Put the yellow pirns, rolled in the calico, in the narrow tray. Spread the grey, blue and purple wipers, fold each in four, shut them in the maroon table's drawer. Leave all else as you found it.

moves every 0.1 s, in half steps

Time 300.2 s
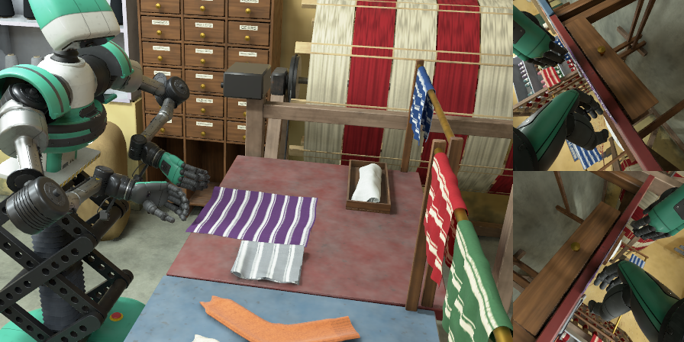C523 R453674576573530439561512579030t515524624i521569625m504569625r487570622l473571610e392633505 L465672634590530530472488595031t515476624i521431625m504430625r487430622l473428609e431630722

R504498498537514494500 L503498501463486506500
R504500498537514494500 L503500501461488507500
R502500499539512493500 L502500499461488507500
R502500499536512492500 L503500501465488507500e494500506
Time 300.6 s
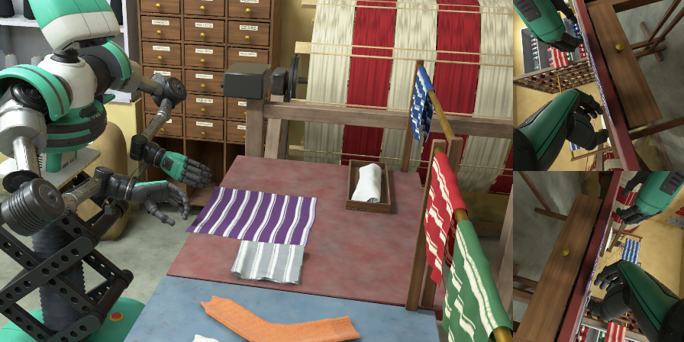C523 R453675575569543442568488572030t515524624i521569625m504569625r487570622l473571610e389634505 L466673634586543528463512592031t515476624i521431625m504430625r487430622l473428609e428631724

R502500499522508495500 L503500501478490505500
hold
hold
R498500501500500500500
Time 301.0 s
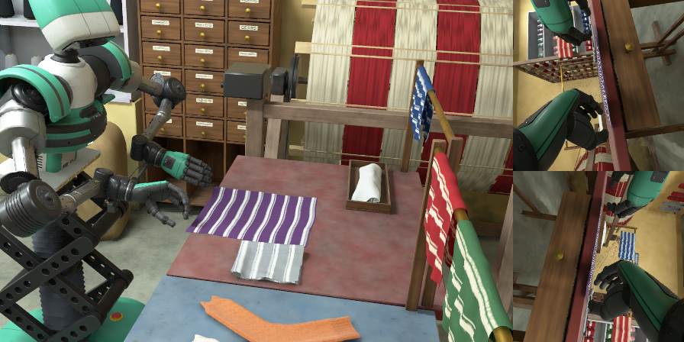C523 R454675575568547444570480568030t515524624i521569625m504569625r487570622l473571610e388634504 L466673634583548528459520589031t515476624i521431625m504430625r487430622l473428609e428631724

hold
R500500500508502498500 L500498500491498500500
R502500499522508495500 L500500500477492503500
R503500496533512494500e492500498 L503500501467488506500
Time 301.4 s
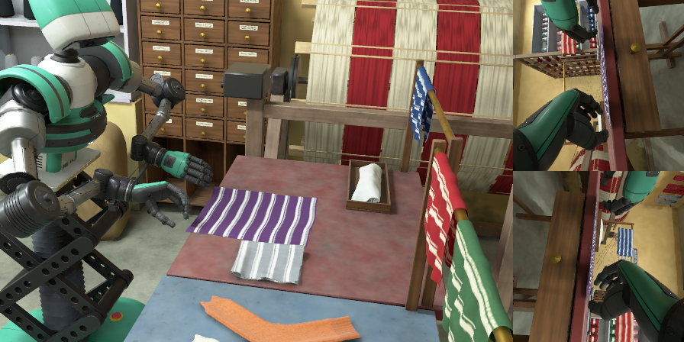C523 R454675576567551447572472563030t515524624i521569625m504569625r487570622l473571610e387635504 L466673634582552525456528585031t515476624i521431625m504430625r487430622l473428609e427631725

R504500495537512494500 L504502503463486506500
R504498495539512493500 L505500502463486506500
R504500495539514493500 L503502501461486507500
R505500497539514493500 L504500500461486507500
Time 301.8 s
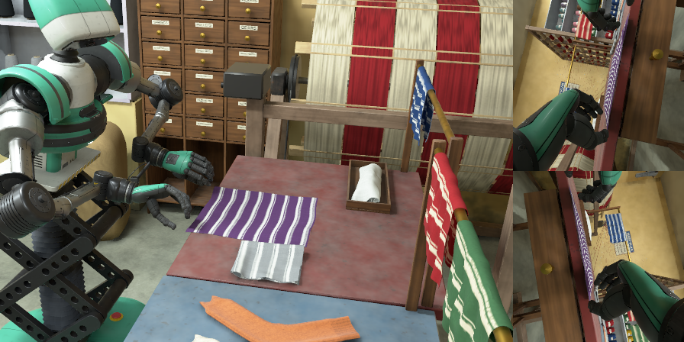C523 R454675575565562456575453546030t515524624i521569625m504569625r487570622l473571610e385635504 L467674634577562517446547570031t515476624i521431625m504430625r487430622l473428609e425632725

R505502497537514494500 L504502503463486506500e495502503
R505502497537514494500 L506502503463486506500
R504502495539514493500e496504500 L505502502463486506500
R504502495539512493500 L505504502461486507500
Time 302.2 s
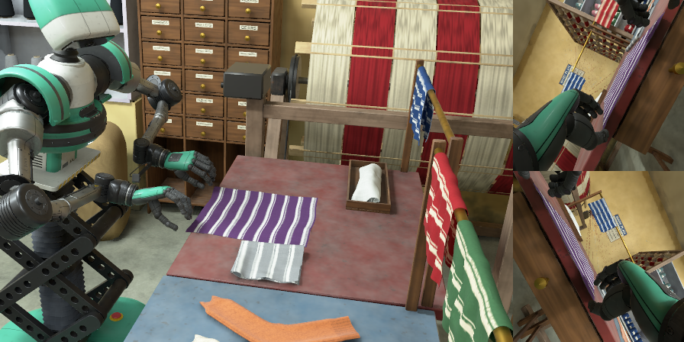C523 R455676575565569468576440524030t515524624i521569625m504569625r487570622l473571610e383636504 L468675634572569507438560550031t515476624i521431625m504430625r487430622l473428609e424633726

R505502497536512492500 L505504502461486507500
R505502497536514492500 L508502502463486506500
R505502497537514494500 L507502501464488505500
R504502495534512496500 L505502502467488506500
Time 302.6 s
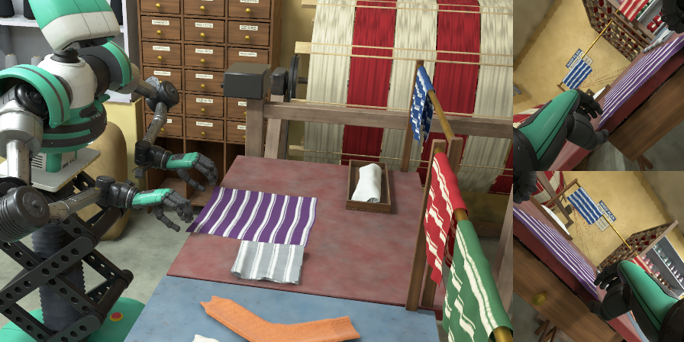C523 R457677575566573480574433500030t515524624i521569625m504569625r487570622l473571610e382637504 L469676634569573494431567527031t515476624i521431625m504430625r487430622l473428609e422634726

R504502495528510494500 L505504502472490506500
R504502498520508496500 L503504501480492504500e501500497
R504500498514504497500 L503502501488494502500
R504500498508502498500t500502500r500498500l500499500 L503500501492496502500t500499500r500502500l500502500
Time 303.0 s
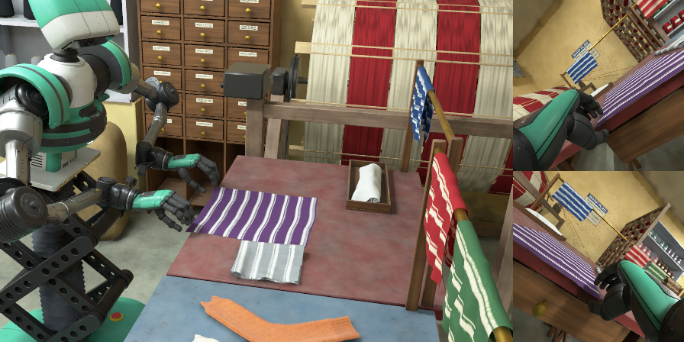C523 R457677574567573487572432487030t515524624i521569625m504569625r487570622l473571610e380638505 L470676634567573488428568514031t515476624i521431625m504430625r487430622l473428609e422635726

R504502498t500507499i500497500m500499500 L504502498t501492499i500503500m500501500
R506502499t500502500i499500500m500501500 L506500499t500498500i500501500m500500501
R511502499t500506499i500497500m500498500 L511502499t501492499i500504500m500502500
R512502498t500498500i500499500 L515504499t500503501i500500501
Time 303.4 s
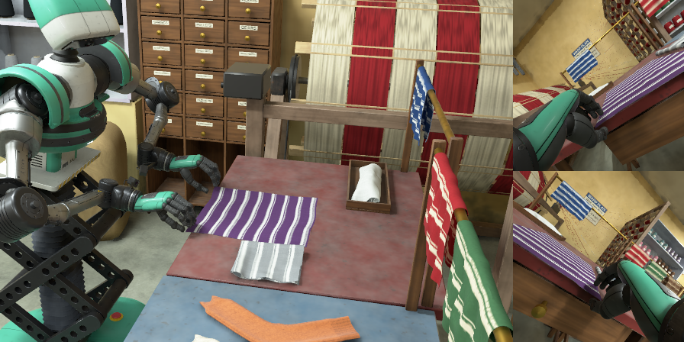C523 R459678574567573488572432486024t515529624i521568625m504569625r487568622l473570610e381638505 L471677634566574488427568513023t516470624i521433625m504431625r487432622l473430609e422635726

R515502499i500499500 L516504496
R514504497501500502500t500499500m500501500r500499500l500499500e513496500 L516504496501500502500t499504501i500499500m500501500
R514506497500500504500t500499500m500499500 L514506497500500504500
R512506496501500506500 L512506498502500508500
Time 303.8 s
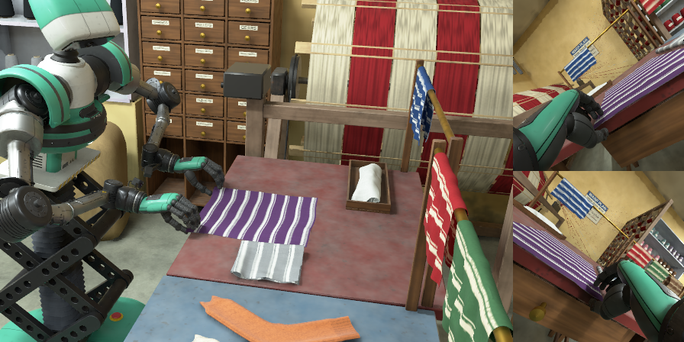C523 R462679573565575488573433486025t515527624i521567625m504568625r487567622l473570610e383638505 L475678633565575488426566513026t515474625i521433625m504433625r487432622l473430610e423635725

R509506500502500508500 L512504498503500510500
R506504499503500510500 L508504498503500510500
R504502500500500509500 L506504499500500509500
R504502498
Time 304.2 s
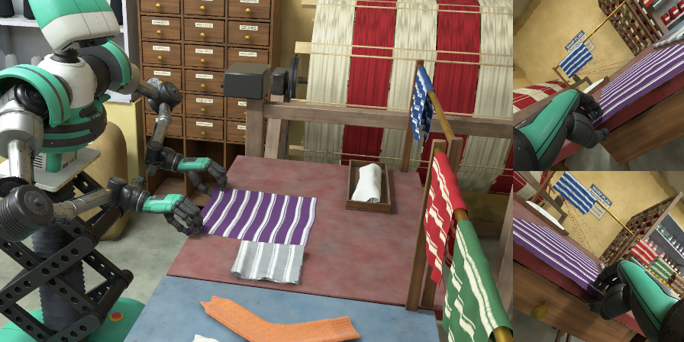C523 R463680573561579488577438486025t515527624i521567625m504567625r487567622l473570610e383637505 L476679633560579489422561514026t515474625i521433625m504433625r487432622l473430609e424635725

L502500499501500502500
R500500500
L500498500
hold
R500498500501500502500t500501500i500498500m500498500r500498500l500497499 Lt500497500i500503500m500502500r500503500l500503500
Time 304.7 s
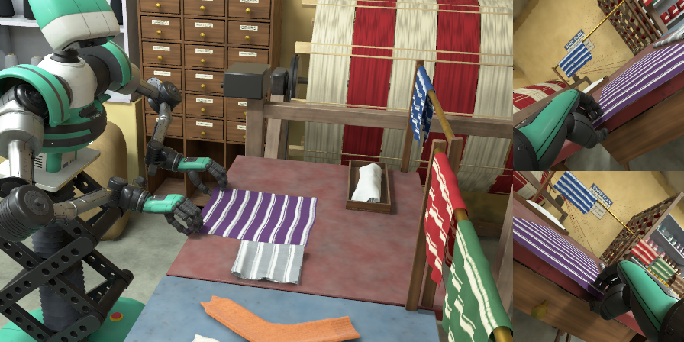C523 R463680573561579488577438486025t515527624i521567625m504567625r487567622l473570610e384637505 L476679633560580489422561515026t515474625i521433625m504433625r487432622l473430609e424634725

R502496499502500504500i500499500m500500501 L500498500500500504500t500496499i500502500m500501500r500506500l500506500
R504494498502500508500t501506499i500497499m500499500r500496500l500496500 L502494499501500511500t501491498i500504499m500502500
R504492500502500512500t500503500i500496500m500496500 L503492501502500512500t500497500i500504500m500504500r500502500l500503500
R504490500503500514500t500503501m500495500r500495500l500496500 L504492500503500514500t500498500i500502500m500501500r500502500l500503500
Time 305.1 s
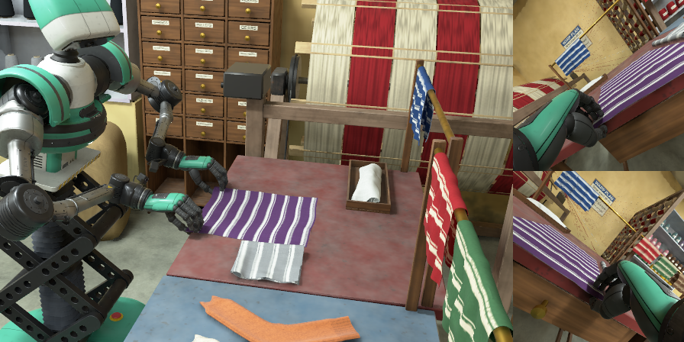C523 R464680573557582489580442485019t516531623i521564625m504565625r487564622l472566609e384636504 L476678633555583490419556515017t516467623i521436625m504435625r487438622l473436610e425633725

R504490500504500516500t499502501i500497501m500495500r500497500 L504492498502500517500t500496499i500503499m500501499r500502500
R504492500503500519500t500503500i500496500m500495500r500496500l500496500 L504490498503500519500t500493498i500504499m500502499r500504500l500504500
R504490500501500515500t500501500i500499500m500499500r500496500l500496500 L504490500503502514500t500495499m500502500
R504492498501500511500t500505498i500497499m500498499r500495500l500495500 L504492500502500508500t500496499i500501500
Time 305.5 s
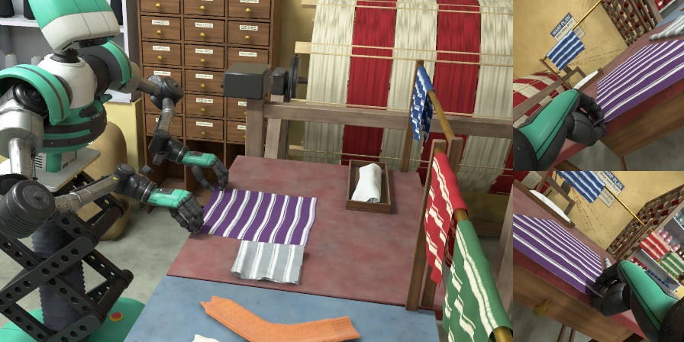C523 R464678573547588491586452484012t515533624i521560625m504559625r487559622l472561609e386634504 L477677632545589491413546516012t515466623i521440624m504437624r487441622l472439610e426631725

R505492497501500506500t501508498i500497499m500498499r500496500l500496500 L504492500501500506500
R506492499501500506500r500497500 L506492499501500506500t500495499i500501500m500501500r500501500e511488499
R506492499502500508500m500499500 L506492499501500506500i500501500
R508494498503500510500i500499500l500499500 L506494499502500508500t500497500l500501500
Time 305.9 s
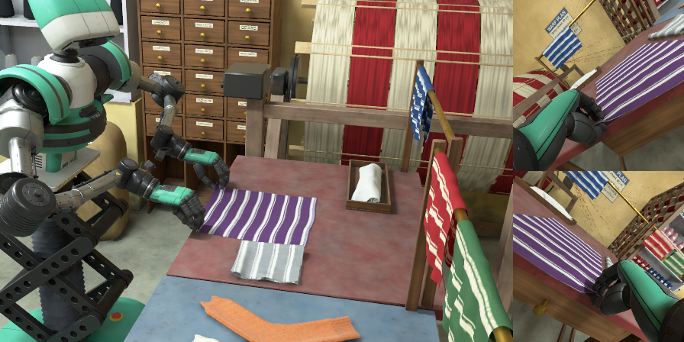C523 R465677573542590492589457484006t515537623i521557624m504557624r487555622l472557609e386633503 L477676632541591492411542517009t515464623i521441624m504438625r487442622l472440610e428629725

R506496499502500508500t500504499i500499500r500499500 Li500501500m500501500r500501500
Ri500499500m500499500 Li500501500r500501500l500502500
Rt500503499i500499500l500499500 Lt501496499m500501500r500502500
Rt500503499i500498499r500499500 Lt501496499i500501500m500501500
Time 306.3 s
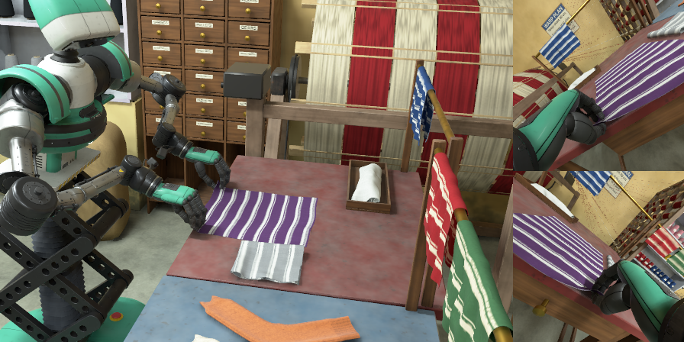C523 R465677573539592493590460483001t516540622i521556624m504557625r487554622l472556609e387632503 L478675632539592493410540517008t515464624i521442624m504439625r487443622l472442610e428629725

Rt500504499i500497499m500498500 Li500501500m500501500
Rt500505498 Lt501496499i500501500m500501500l500501500
Rm500498499 Lt501495499i500501500m500501500r500501500
Rt500506498i500497499m500498499r500499500l500499500 Li500501500
Li500501500m500501500
Li500501500m500501500r500501500l500501500
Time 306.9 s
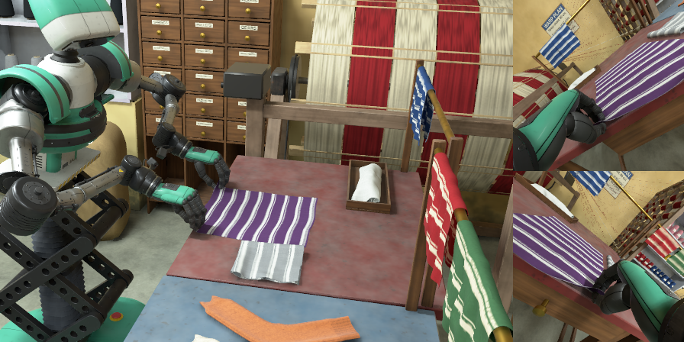C523 R465677573539592493590460483000t516541622i521556624m504556625r487552622l472555609e387632503 L477675632539592493410540517005t515463624i521444624m504441625r487446622l472444610e428629725

R502500499 Lt500495499i500501500m500501500
Li500501500m500501500r500501500
Li500501500l500501500
Lt501494498i500501500m500501500r500501500
R500500500 Li500501500m500501500r500501500l500501500
Li500501500
Lt500496499m500501500r500501500
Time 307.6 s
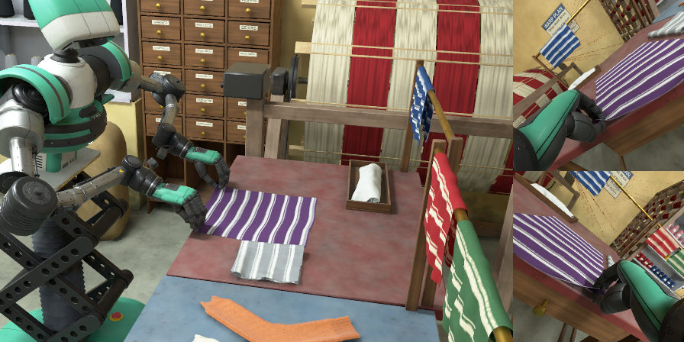C523 R466677573539592493590460483000t516541622i521556624m504556625r487552622l472555609e387632503 L478675632539592493410540517000t515459623i521445625m504443625r487447622l472445610e428629725

Lt500495499i500503499
Lt501494499m500501500l500501500
Lt501493497i500505498m500502499r500501500
hold
R500498500499500498500 L500498500t501493497m500502499l500501500
R500496500 L500496500499500498500
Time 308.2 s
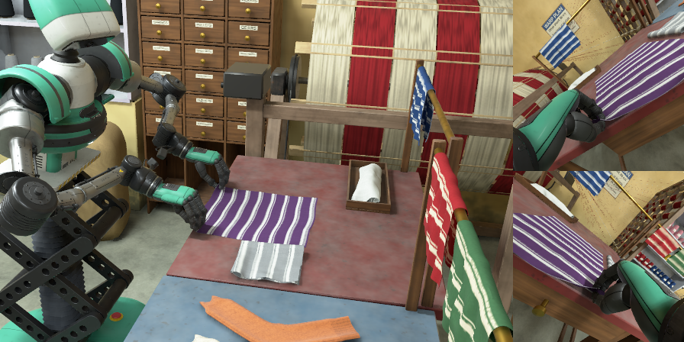C523 R466677573539592493590460483000t516541622i521556624m504556625r487552622l472555609e387632503 L478675632539592493410540517000t516458623i521445625m504444624r487448622l472446610e428629725

R502492499499500494500 L503492501500500496500
R504488498500500491500 L503488501498500492500
R506482499499500489500 L506482499497500490500
R511476499498500488500 L508476498498500488500
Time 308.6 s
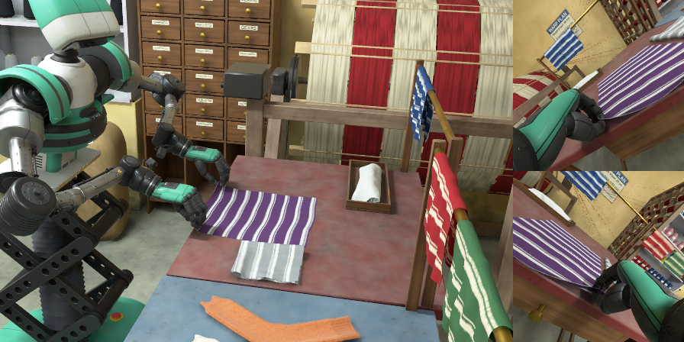C523 R466674572544589492588455484000t516541622i521556624m504556625r487552622l472555609e387632503 L479673632543590492412544517000t516458623i521445625m504444624r487448622l472446610e428629726

R520472496496500488500 L516472496499500489500
R528470494498500492500e513488500 L524470494498500492500
R535468493 L533468494499500494500
R537470494 L539468493
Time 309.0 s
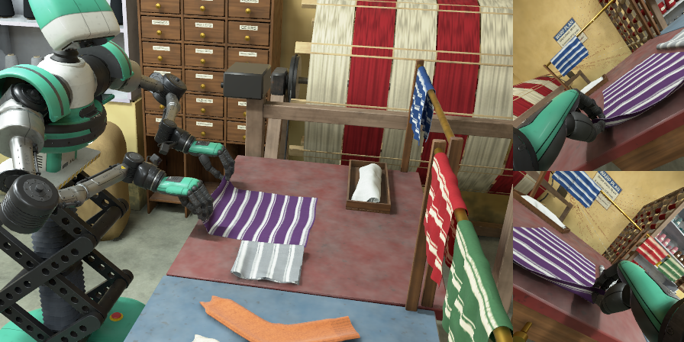C523 R472668571549587491585450484000t516541622i521556624m504556625r487552622l472555609e389630503 L483667631549587491415550516000t516458623i521445625m504444624r487448622l472446610e429628725

R539470493 L541468492500500500500
R543470491501500502500 L543468491
R547472491501500506500 L547472491500500504500
R551474489502500508500 L553474490501500506500e526484481
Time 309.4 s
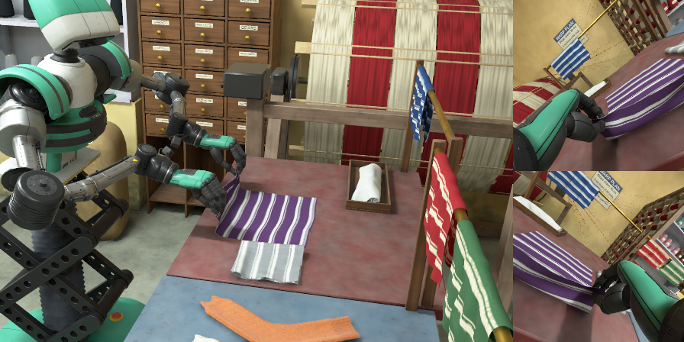C523 R481663570547588491586452484000t516541622i521556624m504556625r487552622l472555609e393628504 L492661629548587491414549516000t516458623i521445625m504444624r487448622l472446610e432626723

R555478489503500510500 L558476489501500511500
R559482487503500514500 L561480488503500514500
R563484487504500516500e539482513 L563484487502500517500
R563488487504500516500e541482517 L565488486502500517500
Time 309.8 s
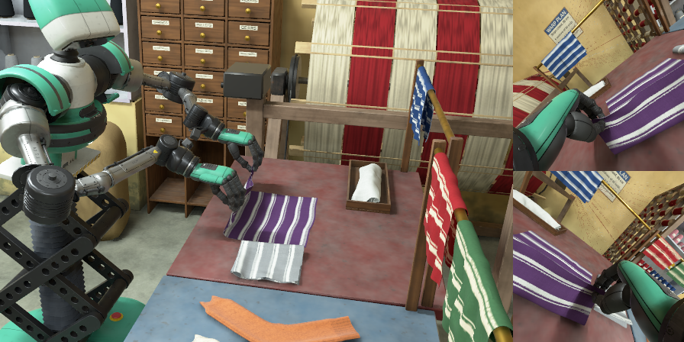C523 R492659567539592493590460483000t516541622i521556624m504556625r487552622l472555609e399626506 L504657627539592493410540517000t516458623i521445625m504444624r487448622l472446610e439623718

R561494488502500517500e540486520 L566494487502500517500
R561498488502500517500e539490522 L566498487504500516500
R560504489504500516500e538492525 L564504488504500516500
R559508487504500516500e536492526 L561508488504500516500
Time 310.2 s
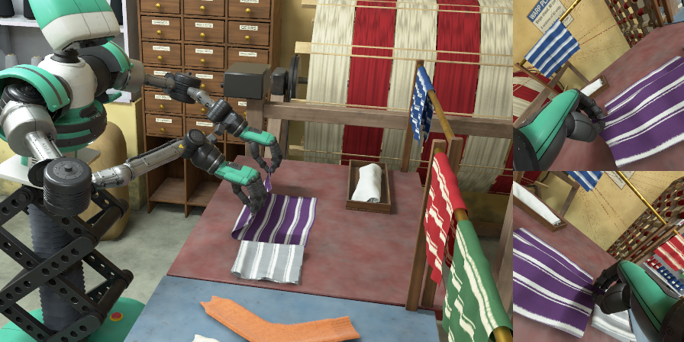C523 R505659565527596495594472482000t516541622i521556624m504556625r487552622l472555609e407623510 L517657624528596495406528518000t516458623i521445625m504444624r487448622l472446610e445621710

R557514488504500516500 L561514488501500515500
R555516489503500514500 L560516489501500515500
R553520490503500514500 L558520489503500514500
R551520489503500514500 L556520490503500514500
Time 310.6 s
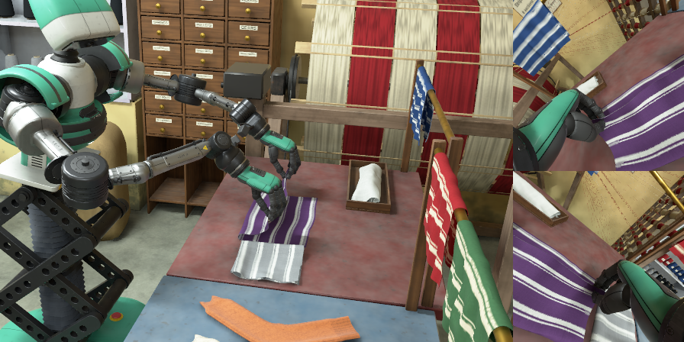C523 R516663562516599497597483482000t516541622i521556624m504556625r487552622l472555609e415623517 L529660622517599497403517519000t516458623i521445625m504444624r487448622l472446610e450620700

R546522489502500512500 L552522491502498512500
R541522492501500511500 L547520491501498511500
R535520493502500508500 L539520493502500508500e515492456
R528520494502502508500 L533522494502500508500
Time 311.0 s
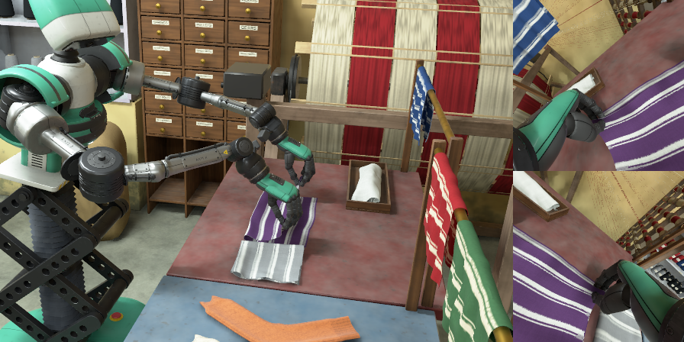C523 R524668561508600499598492482000t516541622i521556624m504556625r487552622l472555609e421622524 L538665620508600498402508518000t516458623i521445625m504444624r487448622l472446610e454620690

R522520495501502506500 L527520495501500506500
R520520499500500504500 L522520495501500506500
R519520497500500504500 L520520499502500504500
R519518497500500504500 L517520498502500504500
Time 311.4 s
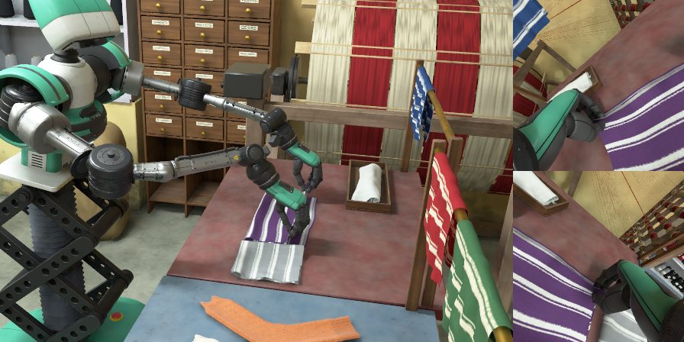C523 R528672560503600499598497481000t516541622i521556624m504556625r487552622l472555609e425622529 L543669619503600499402503518000t516458623i521445625m504444624r487448622l472446610e455619682

R514514497502500504500 L515516499502500504500
R512510496501500502500 L512512498
R508508498501500502500 L508508498501500502500
R504504500 L504504498
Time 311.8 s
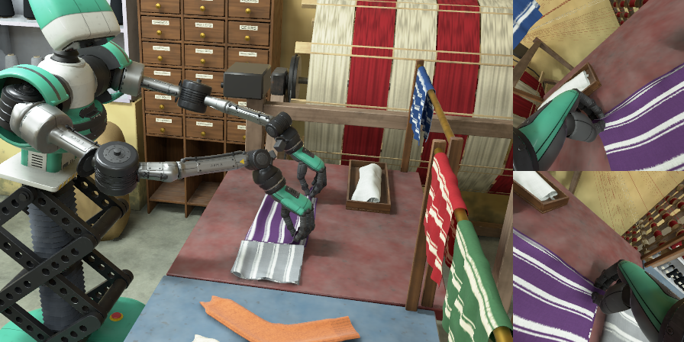C523 R531675559500600500598500481000t516541622i521556624m504556625r487552622l472555609e427622533 L546673618500600500402500519000t516458623i521445625m504444624r487448622l472446610e455619677

L502500499
hold
hold
hold
R500500500
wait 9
L500500500
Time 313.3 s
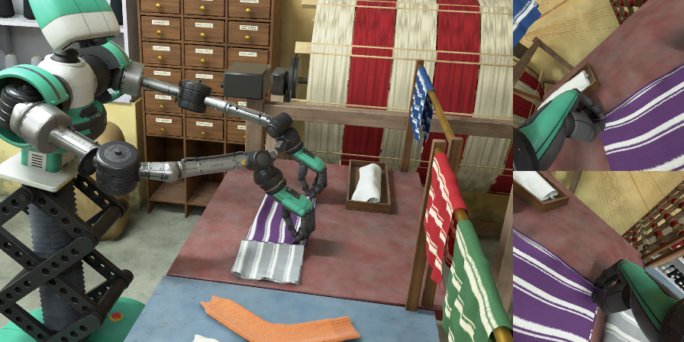C523 R531675559500600500598500482000t516541622i521556624m504556625r487552622l472555609e427622533 L546673618500600500402500519000t516458623i521445625m504444624r487448622l472446610e455619677

R502500499499500503500 L502500499499500503500
R504502498 L504502498
R504502498502500504500 L504502498499500503500
R503504496502500504500 L504504498502500504500
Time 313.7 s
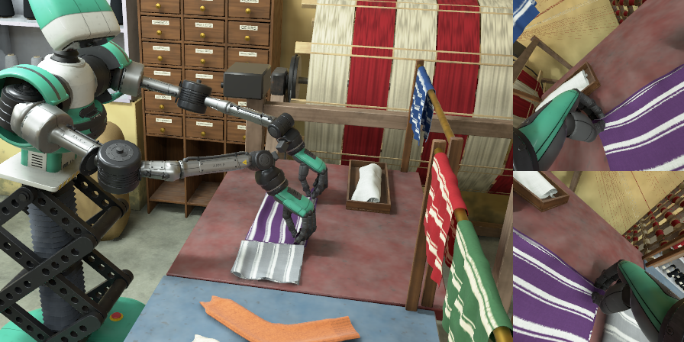C523 R532676559499600500598501481000t516541622i521556624m504556625r487552622l472555609e428622535 L547673618499600500402499519000t516458623i521445625m504444624r487448622l472446610e456619675

R504502498 L503502496502500504500
R504502498499500503500
hold
hold
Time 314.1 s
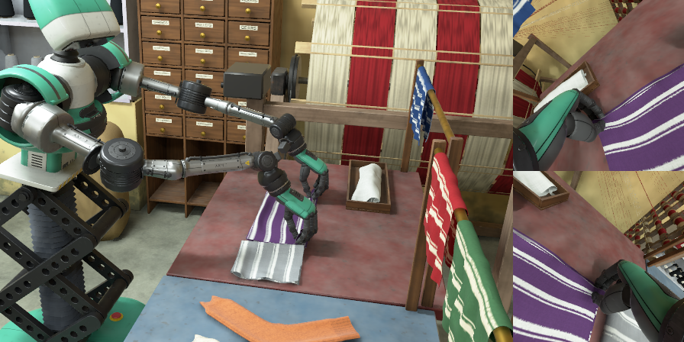C523 R532676558497600500598503482000t516541622i521556624m504556625r487552622l472555609e429621536 L547674618497600501402497519000t516458623i521445625m504444624r487448622l472446610e456619673

L500500500
hold
R500500500
hold
L500498500
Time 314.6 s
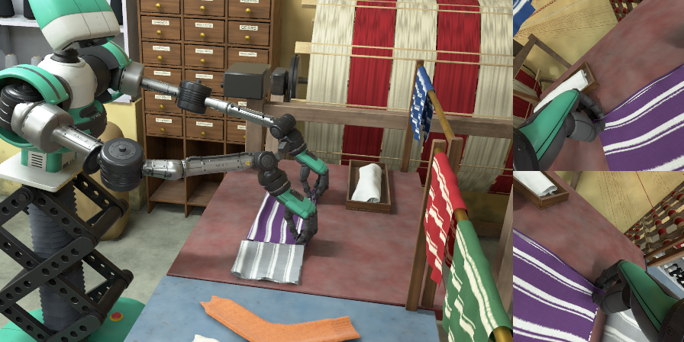C523 R532676558497600500598503482000t516541622i521556624m504556625r487552622l472555609e429622536 L547674618497600501402497519000t516458623i521445625m504444624r487448622l472446610e456619672

hold
R500498500t500504499r500501500 Lt500495499i499504499l500499500
R502498499t500499500i500499500m500501500r500504500l500503500 L502500499t500499500i499501499m500500501r500497500l500497500
R504498500t499493502i500504501m500504501r500508500l501506500 L504500500t500508501i500496500m500495501r500492500l500492500
Rt499494502i500503501m500502501r500506500l500506500 L504498500t500508502m500497501r500494500
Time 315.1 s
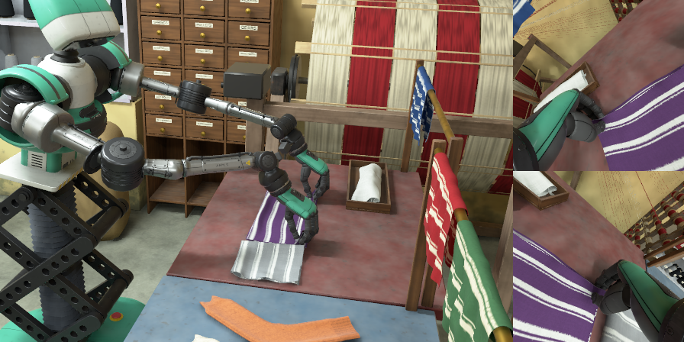C523 R533676558497600500598503482005t515538623i521557625m504558625r487558622l472559609e429621537 L548674618497600501402497519004t515461623i521443624m504442625r487444622l472442610e456619672

R504500500t499489502i500508501m500507501r500508500l500508500 L503498501t500512501i500493501m500494500r500492500l501493500
Rt500495501i500504501m500503500r500503500l500505500 L502498499t500506501i500496501m500497500
R504498498t500494500i500505500m500505500r500505500l500506500 L504500498t500506500i500495500m500494500r500493500l500494500
L504500500t500502500i500497500m500497500r500496500l500496500
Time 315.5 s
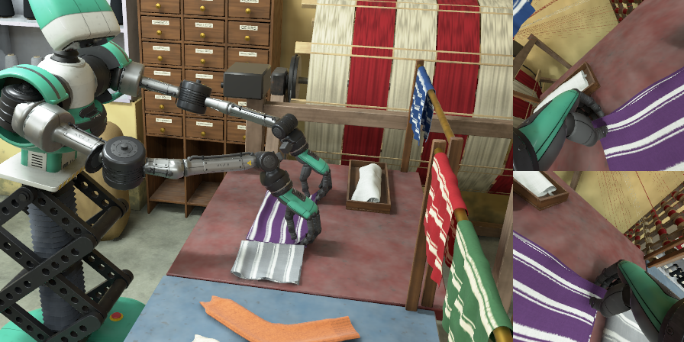C523 R534676558497600500598503482018t515530625i521563626m504563626r487563622l472566609e430621538 L549674617497600501402497519019t515470624i521437625m504437625r487436622l472435610e456618670

R504498498t500496500i500504500m500504500r500505500l500504500 Lt500505500i500495500m500495500r500495500l500494500
Rt500494500i500506500m500506500r500507500l500506500 L502498499t500506500i500494500m500494500r500494500l500493500
R503498501 L502498499
Rm500504500
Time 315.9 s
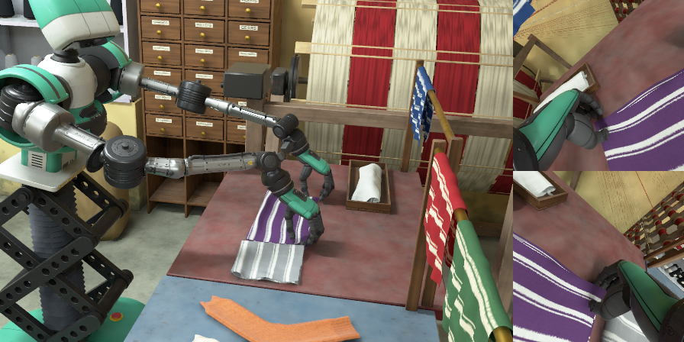C523 R534676558497600500598503482030t514524625i521569625m504569626r487571622l472572609e430621539 L549674617497600501402497519030t515476624i521431625m504430625r487430622l472427610e456618669

hold
Ri500501500 Li500499500
hold
Rt501497500i500502500m500502500r500502500l500503500 Lt500503500i500497500m500497500r500497500l500497500
R500496500t501495500i500505500m500505500r500505500l500506500 L500496500t500505500i500495500m500495500r500495500l500495500
R500492500 L500494500t500505500
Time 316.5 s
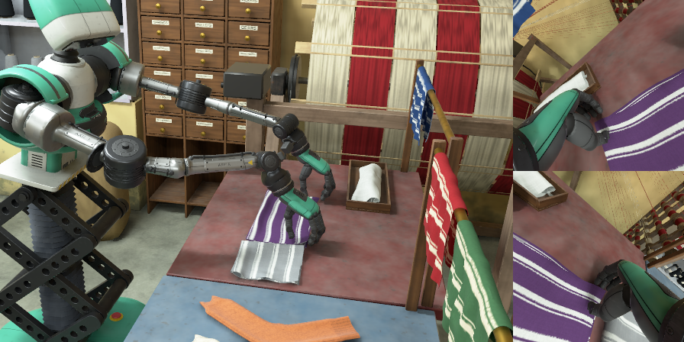C523 R534676558497600500598503482038t515521624i521573625m504573626r487574622l472576609e430621539 L549673617497600501402497519038t515479624i521426625m504426625r487426622l472423610e456618669

R500484500t500497500 L500488500
R496478502 L498482501
R492472506501494497500 L496476502499504498500
R486472512500488496500e488492470 L495472503498508496500
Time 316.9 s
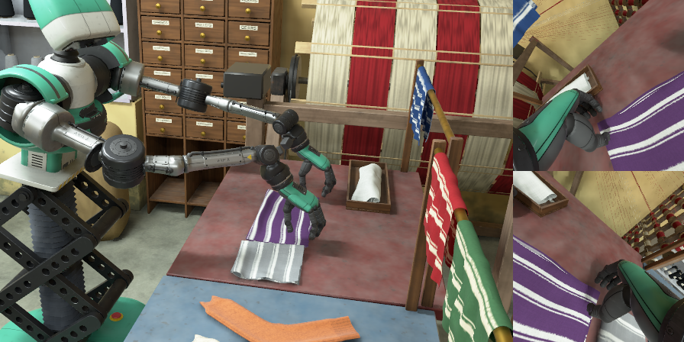C523 R534671559498600501599502484041t515519624i521575625m504575626r487576622l472578609e430620537 L549670617498600501402498520042t515481624i521425625m504425625r487424622l472422610e456617671

R479476516500484496500 L491472505495514491500
R476478519499480494500 L488474507495520487500
R475482520499478494500 L485480510495522487500
R476480522501478493500 L485480510495522487500
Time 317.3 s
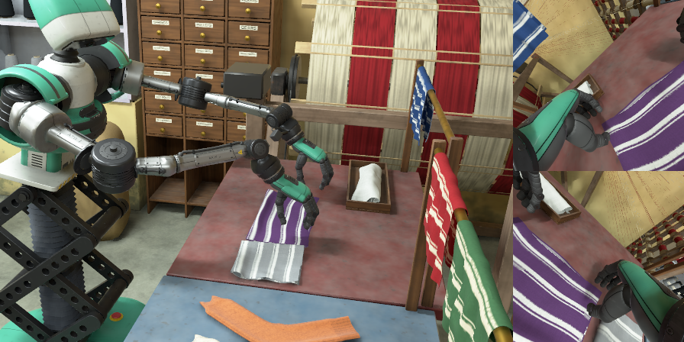C523 R529667563502600499600498498041t515519624i521575625m504575626r487576622l472578609e426620530 L547665619507600497406507533042t515481624i521425625m504425625r487424622l472422610e455618681

R480482518502482495500 L487482509496520488500
R482486514500486496500 L489486506495516491500
R489492508499490498500 L493490504497512495500
R494496506 L496494502498506496500
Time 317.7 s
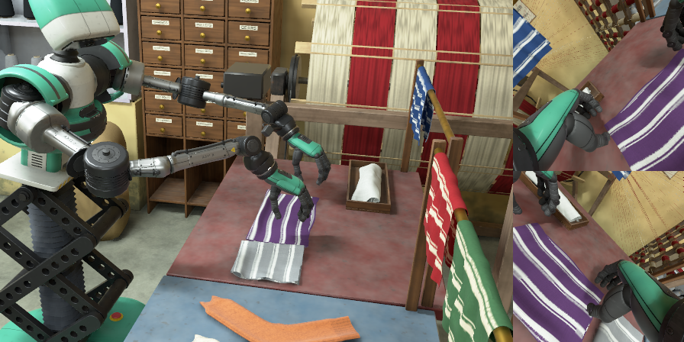C523 R526665565505600500600495507041t515519624i521575625m504575626r487576622l472578609e423620526 L545662620512599494410514542042t515481624i521425625m504425625r487424622l472422610e454620689

R497498504502498499500
R498498501
hold
hold
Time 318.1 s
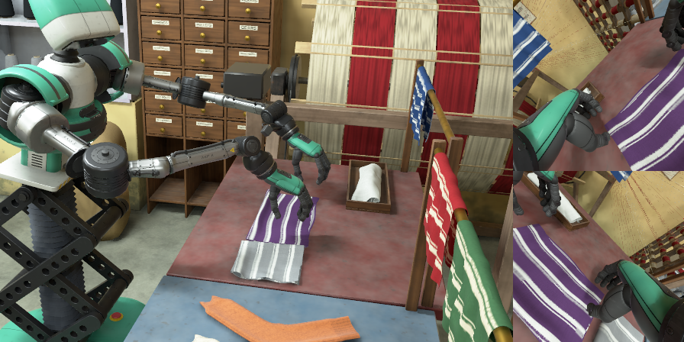C523 R526665566506600501600494507041t515519624i521575625m504575626r487576622l472578609e423620525 L545662620513599494410514542042t515481624i521425625m504425625r487424622l472422610e453620690

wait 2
R498500501 L496498502 B501500500
R494500501 L494498501 B502500500
R492500502 L492500502 B504500500
R490500503 L492502502e499496512 B505500500
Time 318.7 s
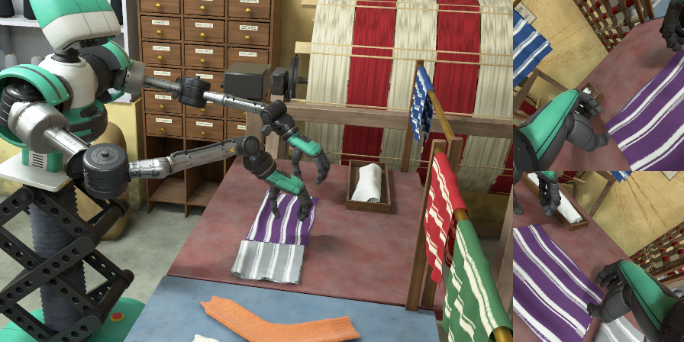C523 R526664566506600501600494507041t515519624i521575625m504575626r487576622l472578609e423621524 L545662620513599494410514542042t515481624i521425625m504425625r487424622l472422610e454620691

R490498503 L489500501e499494514 B506500500
R488500502 L488500502 B506500500
R485498501 L484496504 B507500500
R481500503 L481498503 B508500500
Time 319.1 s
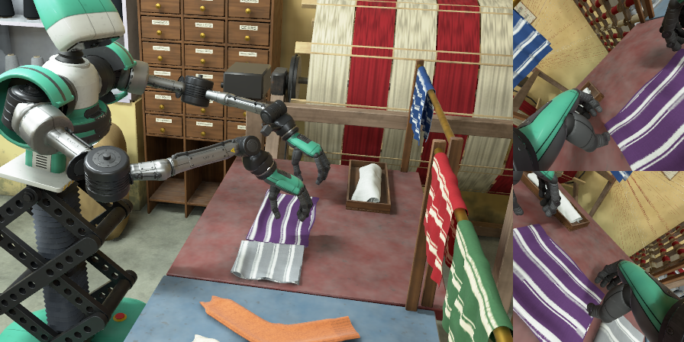C523 R526665566506600501600494507041t515519624i521575625m504575626r487576622l472578609e424621522 L545662620513599494411514542042t515481624i521425625m504425625r487424622l472422610e456619693

R481498503 L481498503 B509500500
R481500503 L481502503 B510501500
R479500502 L480502504 B511501500
R478500505 L478500505 B511500499
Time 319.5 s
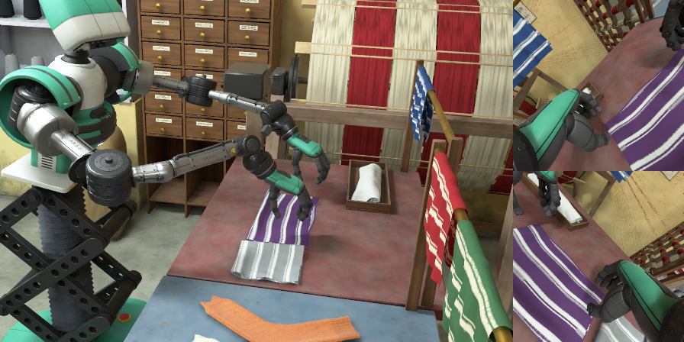C523 R526664566506600501600494507041t515519624i521575625m504575626r487576622l472578609e426622519 L545662620513599494410514542042t515481624i521425625m504425625r487424622l472422610e459620696

R478500505 L478498505 B511500500
R477500503 L476498502 B511500500
R477498503 L477498503 B512500500
R478498505e489494488 L477500503 B512500499
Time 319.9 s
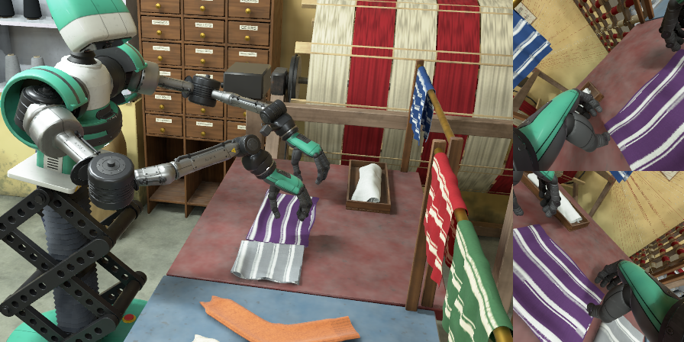C523 R526664566506600501600494507041t515519624i521575625m504575626r487576622l472578609e428623516 L545662620513599494411514542042t515481624i521425625m504425625r487424622l472422610e461621699

R477500503 L478500505 B511501500
R478500505 L477500503 B511500500
R477500503 L476500506 B510500500
R480498504 L480498504 B510500500
